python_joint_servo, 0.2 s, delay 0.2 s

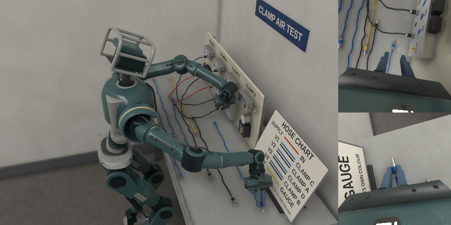R joints 91 61 -109 73 -113 81 -72, 500 -561 49, -1 -49 -87, -100 1 1, 14. L joints 108 -14 -121 49 -72 102 -37, 525 18 169, 0 51 -86, 100 -1 -1, 32. Torso joints 367. Base. Camera -64 -1424 1228, 17 80 -58, 97 -23 -4
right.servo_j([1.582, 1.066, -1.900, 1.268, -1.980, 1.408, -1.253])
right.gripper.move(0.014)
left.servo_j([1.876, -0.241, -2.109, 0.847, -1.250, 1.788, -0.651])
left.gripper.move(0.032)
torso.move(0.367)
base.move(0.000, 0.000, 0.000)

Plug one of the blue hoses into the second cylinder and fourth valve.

right.servo_j([1.575, 1.083, -1.895, 1.208, -1.984, 1.368, -1.325])
right.gripper.move(0.000)
left.servo_j([1.708, -0.251, -2.155, 0.846, -1.339, 1.663, -0.590])
